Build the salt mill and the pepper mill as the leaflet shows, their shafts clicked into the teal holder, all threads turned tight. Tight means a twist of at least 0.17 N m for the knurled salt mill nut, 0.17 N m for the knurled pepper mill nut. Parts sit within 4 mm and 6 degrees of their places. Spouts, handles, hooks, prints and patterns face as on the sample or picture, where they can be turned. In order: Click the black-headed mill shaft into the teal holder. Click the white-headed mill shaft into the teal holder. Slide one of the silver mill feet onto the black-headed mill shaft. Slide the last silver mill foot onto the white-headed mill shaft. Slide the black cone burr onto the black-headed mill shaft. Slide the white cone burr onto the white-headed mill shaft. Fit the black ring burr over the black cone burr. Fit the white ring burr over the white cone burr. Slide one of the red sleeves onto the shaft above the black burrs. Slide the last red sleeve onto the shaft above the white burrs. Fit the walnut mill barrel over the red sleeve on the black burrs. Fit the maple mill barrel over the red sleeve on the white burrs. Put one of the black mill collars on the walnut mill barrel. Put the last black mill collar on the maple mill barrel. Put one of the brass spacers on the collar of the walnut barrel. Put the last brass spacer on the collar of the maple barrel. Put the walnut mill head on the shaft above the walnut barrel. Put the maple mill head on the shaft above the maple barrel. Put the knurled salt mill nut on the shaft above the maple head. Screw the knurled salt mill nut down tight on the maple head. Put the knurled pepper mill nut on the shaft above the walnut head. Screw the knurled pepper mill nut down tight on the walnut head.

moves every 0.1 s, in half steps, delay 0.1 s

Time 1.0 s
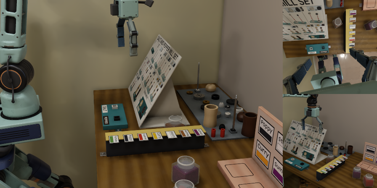C522 R487575537500600500533500406138e399505535

hold
R500496500
R500484500e500484500
R500470500e500466500
R500456500e500456500
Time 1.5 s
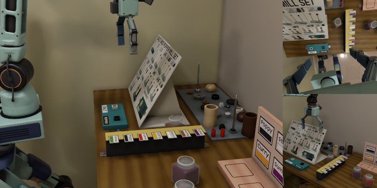C522 R487572537500600500533500406138e399504535

R500448500e500458500
R500448500e500458500
R500456500e500458500
R500462500e500458500
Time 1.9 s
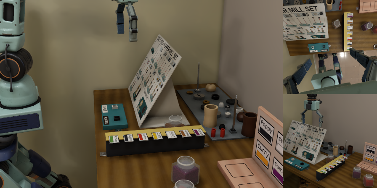C522 R487560537500600500533500406138e399492535

R500460500e500458500
R500458500e500458500
R500458500e500460500
R500460500e500460500
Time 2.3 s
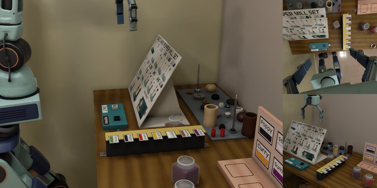C522 R487552537500600500533500406138e399486535

R500466500e500460500
R500476500e500462500
hold
hold
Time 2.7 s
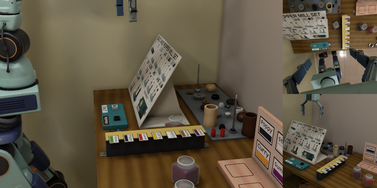C522 R487546537500600500533500406138e399477535

hold
hold
hold
B501501499
B505505494
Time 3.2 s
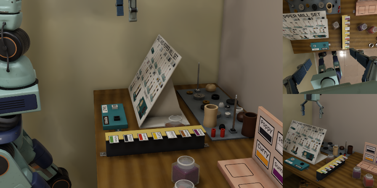C522 R487546537500600500533500406138e399477535

B513512485
B522520475
B529526468
B532530463
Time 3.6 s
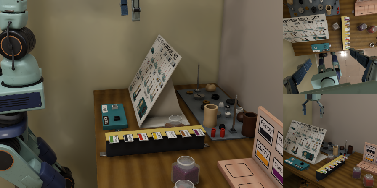C522 R492546539500600500528500404138e402476540

B533530462
B532528464
B527524470
B519518478
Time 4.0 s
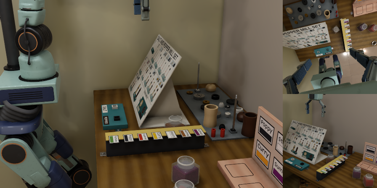C522 R501546543500600500517500402138e412476554

B511510487
hold
hold
hold
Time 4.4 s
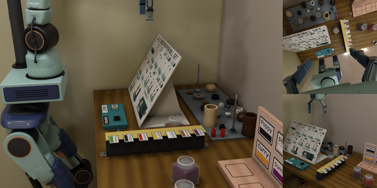C522 R504546544500600500514500401138e417477559

hold
hold
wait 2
R504502499
R516506498498498500500
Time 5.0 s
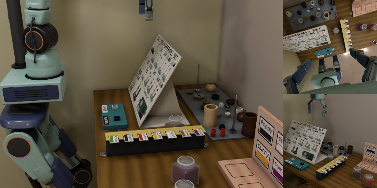C522 R504546543500600500514500401138e417477559

R533512493494496499500
R553520492492496497500
R569528490491494495500e557512486
R587536487493492495500e567518476
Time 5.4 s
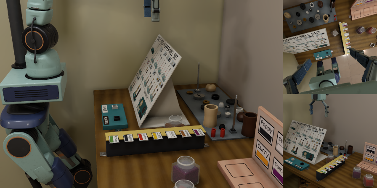C522 R512549542501600495517495402138e426478557

R599544486493492493500e577526471
R607552489494490489500e576532467
R612556490498490486500e577538461
R617558487502492484500e578546452
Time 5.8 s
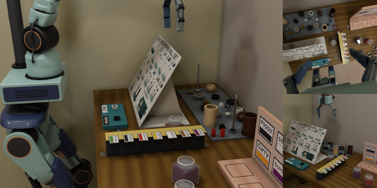C522 R534560540507599492523490403138e444486550

R617558487506494483500e573552447
R611556486507496481500e563554445
R603550483511498478500e553554444
R594544478513500478500e544556443
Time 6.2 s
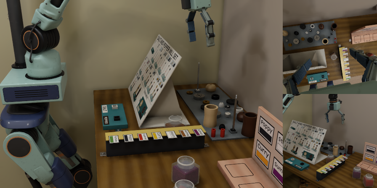C522 R556571537516599495526491404138e456495541

R583538474513504480500e535554447
R571530474512506482500e527548452
R557524476510504484500e518540459
R540516480508504487500e510528470
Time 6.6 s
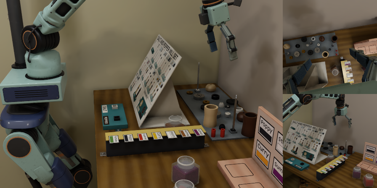C522 R575580531530595505522498403138e466509528

R524510486507504491500e503518479
R513502494
R504500497
hold
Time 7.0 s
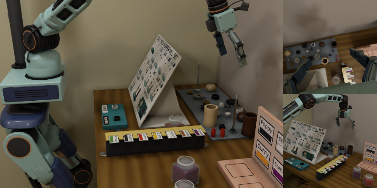C522 R580582529535593508520500402138e467512525

hold
hold
R506524499500500498460
R512550496500500498460
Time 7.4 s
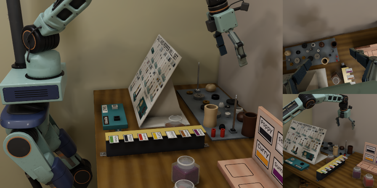C522 R580582529536593508521500402138e467512525

R519576493499500496460
R521584495
R518576497501500496500
R514558498501500496460
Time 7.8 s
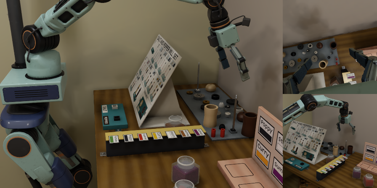C522 R583596528537593507521500402132e470517524

R508532497500500498460
R502512500500500500460
R500500502500500498460
R500498500500500498460
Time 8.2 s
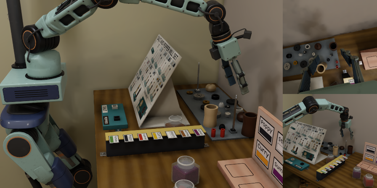C522 R585604528538592508521500402077e472521523

R500498500500500500467
hold
R500500500
hold
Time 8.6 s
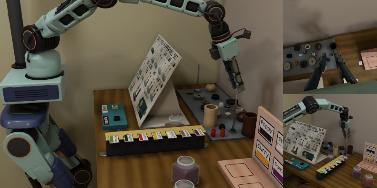C522 R585604528539592508521500402030e472520523

hold
R500524502500502500500
R499550504500504500500
R499568504500506500500
R498574502500506500500e512524496
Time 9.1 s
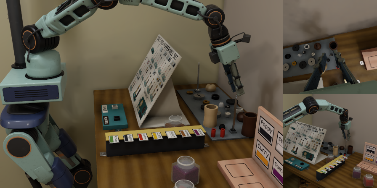C522 R585609528539592508519500402030e473521523

R500574502500504500500e513530494
R500576500500504500500e516532496
R500570500
R500566500
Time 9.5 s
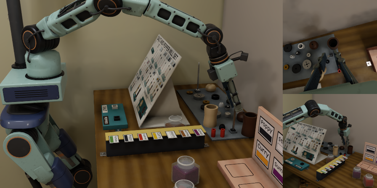C522 R585625529539592506516500401030e476528522

R502552500
R500538500
R500518500
R500506500
